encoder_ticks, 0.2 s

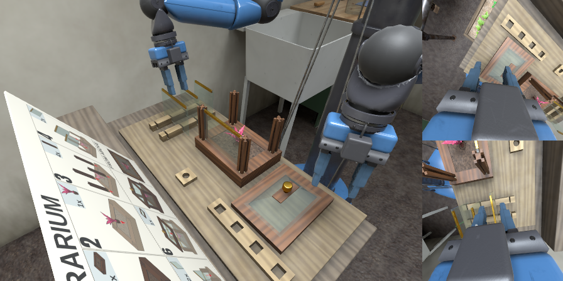R joints 21 10 93 17 -107 -104, 473 -301 183, 1 29 -96, 100 -5 0, 33. L joints -8 -1 107 -6 -97 30, 464 185 188, 18 8 -98, 40 -92 0, 51. Torso joints 831. Base. Camera 809 249 540, -48 -57 -67, -76 65 -2
2288,2162,3101,2240,827,864,33,1958,2041,3269,1983,943,2390,51,831,0,0,2048

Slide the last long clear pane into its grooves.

2329,2179,3045,2232,852,813,33,1958,2041,3269,1982,943,2390,51,831,0,0,2048
